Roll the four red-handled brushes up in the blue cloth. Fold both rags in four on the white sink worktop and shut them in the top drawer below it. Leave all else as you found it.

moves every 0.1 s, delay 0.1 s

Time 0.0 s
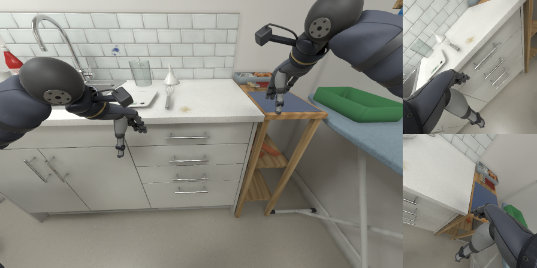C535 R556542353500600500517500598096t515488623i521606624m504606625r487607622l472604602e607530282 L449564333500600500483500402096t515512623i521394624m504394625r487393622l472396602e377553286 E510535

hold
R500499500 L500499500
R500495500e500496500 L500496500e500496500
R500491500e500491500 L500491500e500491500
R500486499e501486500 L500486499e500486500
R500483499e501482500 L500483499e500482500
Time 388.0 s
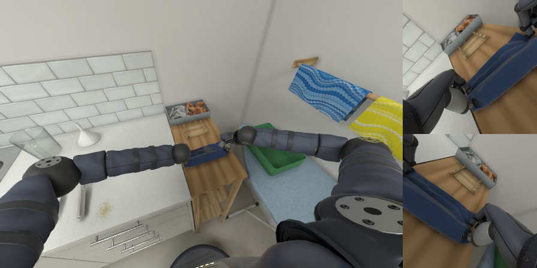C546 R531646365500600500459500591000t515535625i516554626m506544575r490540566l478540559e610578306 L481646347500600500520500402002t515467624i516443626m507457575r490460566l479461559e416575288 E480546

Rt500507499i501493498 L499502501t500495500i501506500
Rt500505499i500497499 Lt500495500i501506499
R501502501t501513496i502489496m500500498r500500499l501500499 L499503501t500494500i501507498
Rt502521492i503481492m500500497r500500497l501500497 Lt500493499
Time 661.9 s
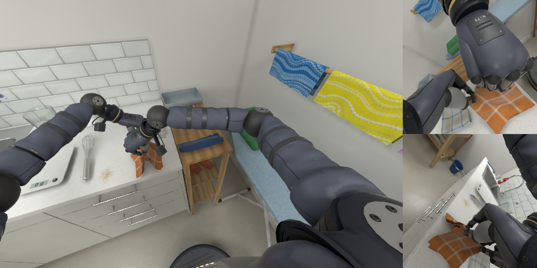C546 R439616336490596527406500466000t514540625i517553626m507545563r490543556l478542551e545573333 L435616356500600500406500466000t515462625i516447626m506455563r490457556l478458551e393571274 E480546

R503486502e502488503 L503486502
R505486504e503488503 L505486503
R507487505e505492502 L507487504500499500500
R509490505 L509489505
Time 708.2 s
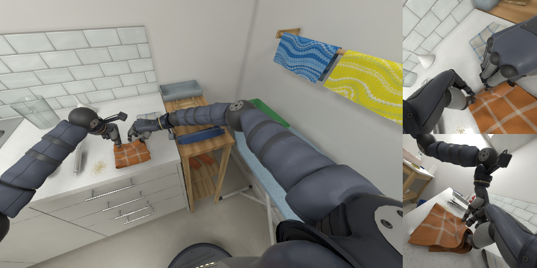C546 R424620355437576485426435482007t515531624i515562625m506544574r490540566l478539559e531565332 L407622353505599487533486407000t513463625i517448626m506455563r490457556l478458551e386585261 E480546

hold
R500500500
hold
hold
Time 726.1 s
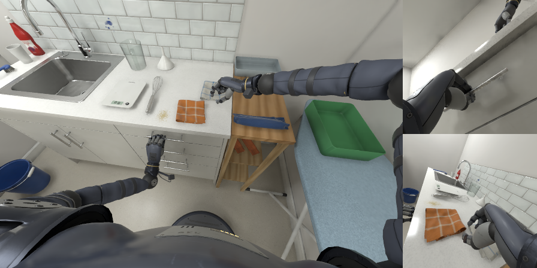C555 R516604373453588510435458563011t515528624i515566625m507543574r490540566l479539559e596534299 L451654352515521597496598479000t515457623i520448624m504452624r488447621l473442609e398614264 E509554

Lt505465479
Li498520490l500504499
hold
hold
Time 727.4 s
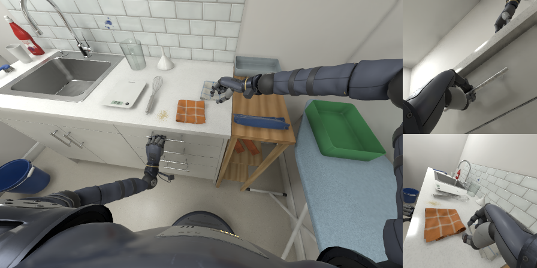C555 R516604373453588510435458563011t515528624i515566625m507543574r490540566l479539559e596534298 L451654352515521597496598479000t517457623i522448625m508452624r488447621l473442609e398614263 E509554

L500497484
L499497480
L499498477
L499498475
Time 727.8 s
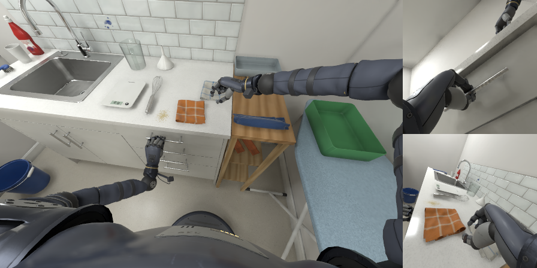C555 R516604373453588510435458563011t515528624i515566625m507543574r490540566l479539559e596534298 L450654349515521597496598479000t517457623i522448625m508452624r488447621l473442609e397613261 E509554

L498497477
L498497479
L498498480
L498498477
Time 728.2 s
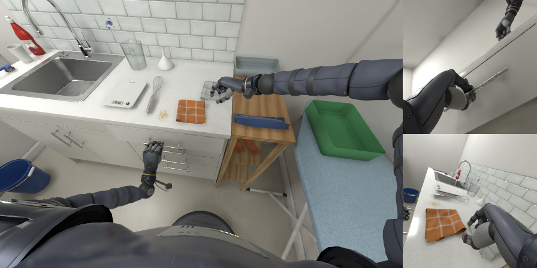C555 R516604373453588510435458563011t515528624i515566625m507543574r490540566l479539559e596534298 L449654340515521597496598479000t517457623i522449625m508452624r488448621l473442609e393612257 E509554

L497498474
L497497472
L497498471
L497498471
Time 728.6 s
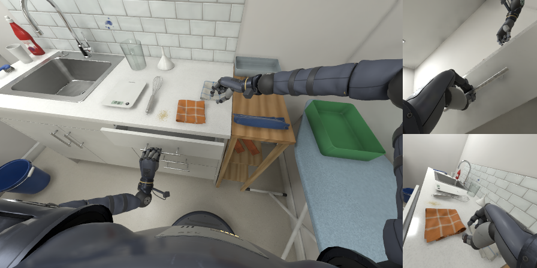C555 R516604373453588510435458563011t515528624i515566625m507543574r490540566l479539559e596534299 L448654332515521597496598479000t517458623i522449625m508452624r488448621l473442609e391611254 E509554

L497497470
L497497469
L497498469
L497498469
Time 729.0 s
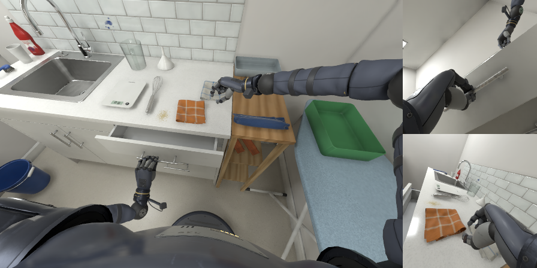C555 R516604373453588510435458563011t515528624i515566625m507543574r490540566l479539559e596534298 L446654320515521597496598479000t517458623i522449625m508452624r488448621l473442609e389609249 E509554

L497497470
L497497471
L497498473
L498498474
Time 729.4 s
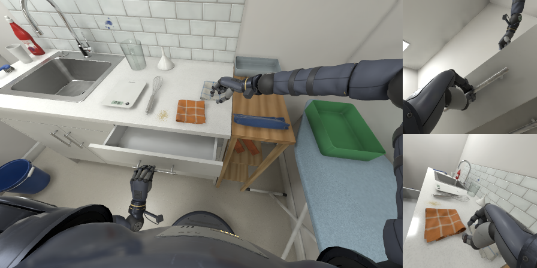C555 R516604373453588510435458563011t515528624i515566625m507543574r490540566l479539559e596534298 L444654309515521597496598479000t517458623i522449625m508452624r488448621l473442609e387608244 E509554

L498497475
L498497476
L498497478
L499498481
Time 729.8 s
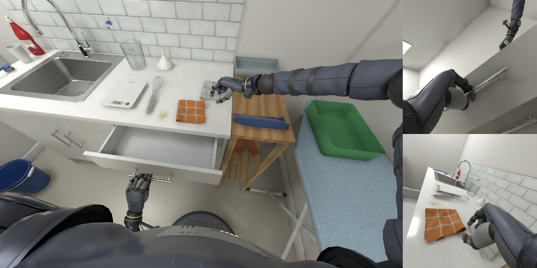C555 R516604373453588510435458563011t515528624i515566625m507543574r490540566l479539559e596534299 L443654299515521597496598479000t517458623i522449625m507452624r488448621l473442609e386606241 E509554

L499498483
L499497485
L499497486
L500498488
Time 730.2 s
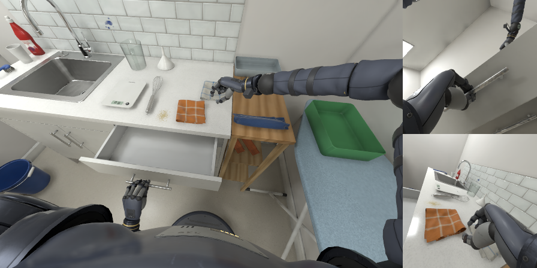C555 R516604373453588510435458563011t515528624i515566625m507543574r490540566l479539559e596534299 L442654293515521597496598479000t517458623i522449625m507453624r488448621l473442609e385606238 E509554

L500498490
L500498492
L500498493
L501498494
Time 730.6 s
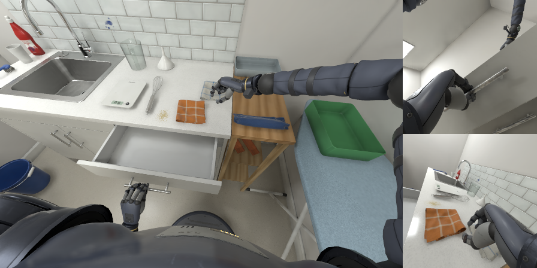C555 R516604373453588510435458563011t515528624i515566625m507543574r490540566l479539559e596534299 L441654290515521597496598479000t517458623i522449625m507453624r488448621l473442609e385606237 E509554

L501498494
hold
L501497496
hold
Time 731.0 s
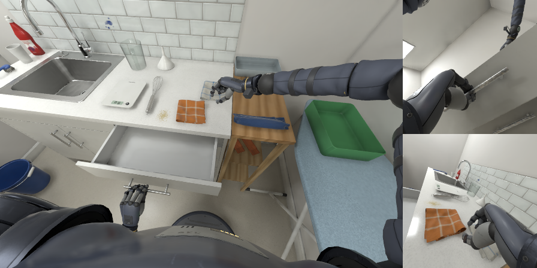C555 R516604373453588510435458563011t515528624i515566625m507543574r490540566l479539559e596534299 L441654288515521597496598479000t517458623i522449625m507453624r488448621l473442609e385605236 E509554

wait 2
L501498495
L500498493
L500497491
L500497491
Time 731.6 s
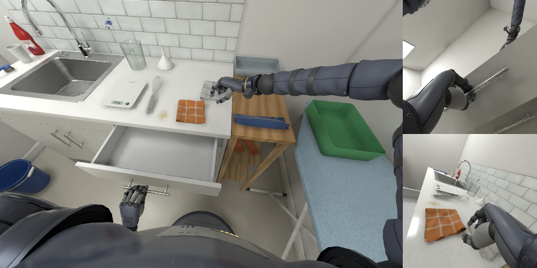C555 R516604373453588510435458563011t515528624i515566625m507543574r490540566l479539559e596534298 L441654287515521597496598479000t517458623i522449625m507453624r488448621l473442609e385605236 E509554

L500497491
L500497491
L500497491
L500497492
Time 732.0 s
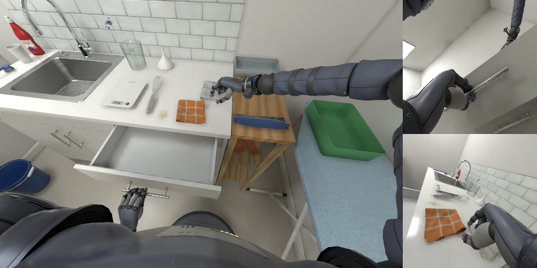C555 R516604373453588510435458563011t515528624i515566625m507543574r490540566l479539559e596534298 L441654285515521597496598479000t517458623i522449625m507453624r488448621l473442609e385605235 E509554

L500497492
L500497492
L500497491e500498491
L500497491e500498490
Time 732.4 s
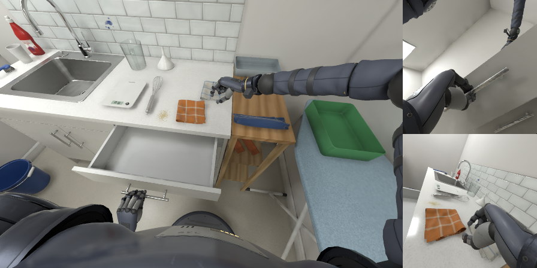C555 R516604373453588510435458563011t515528624i515566625m507543574r490540566l479539559e596534298 L440654282515521597496598479000t517458623i522449624m507453624r488448621l473442609e385605233 E509554

L500497491e500498491
L500497491
L500497492
L500497492
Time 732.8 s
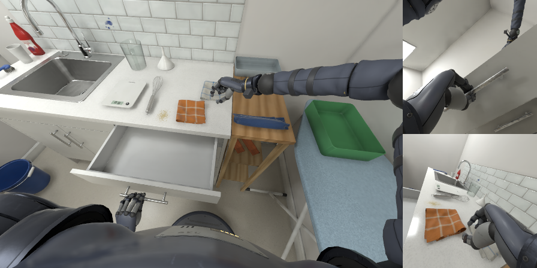C555 R516604373453588510435458563011t515528624i515566625m507543574r490540566l479539559e596534299 L440654280515521597496598479000t517458623i522449624m507453624r488448621l473442609e385605231 E509554

L500497491
L500497491
L500497491e500498492
L500497491e500498490
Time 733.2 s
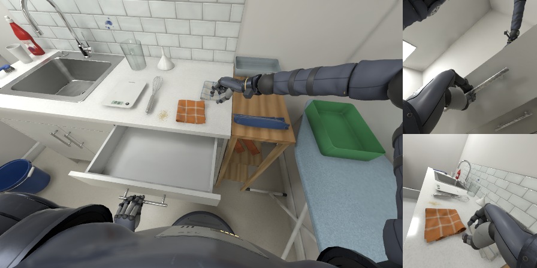C555 R516604373453588510435458563011t515528624i515566625m507543574r490540566l479539559e596534299 L440654278515521597496598479000t517458623i522449624m507453624r488448621l473442609e385604230 E509554

L500497491e500498492
L500497491e500498494
L500497492e500498494
L500497492
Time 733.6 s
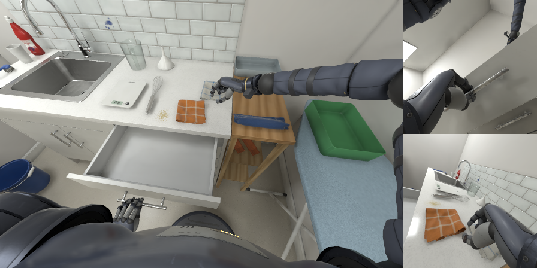C555 R516604373453588510435458563011t515528624i515566625m507543574r490540566l479539559e596534299 L439654275515521597496598479000t517458623i522449624m507453624r488448621l473442609e386604226 E509554

L500497492
L499497491
L499497491
L500497492
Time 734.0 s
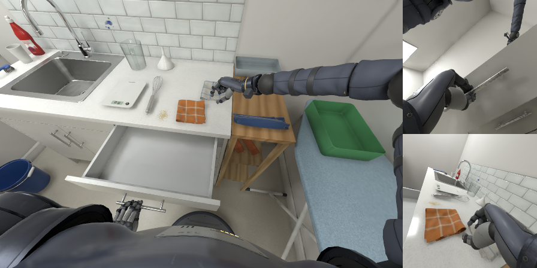C555 R516604373453588510435458563011t515528624i515566625m507543574r490540566l479539559e596534298 L439654272515521597496598479000t517458623i522449624m507453624r488448621l473442609e386603225 E509554

hold
hold
hold
R497500500500502499500t500495500i500504500
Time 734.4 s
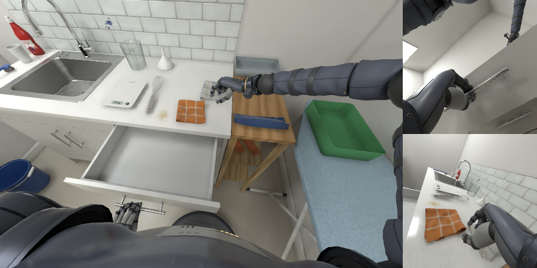C555 R516604373453588510435458563011t515528624i515566625m507543574r490540566l479539559e596534299 L439654271515521597496598479000t517458623i522449624m507453624r488448621l473442609e386603225 E509554

R493500501501505499500t500486500i500513500
R490500501501507498500t500481500i500518500
R491501502501507498500
R490501502502508498500
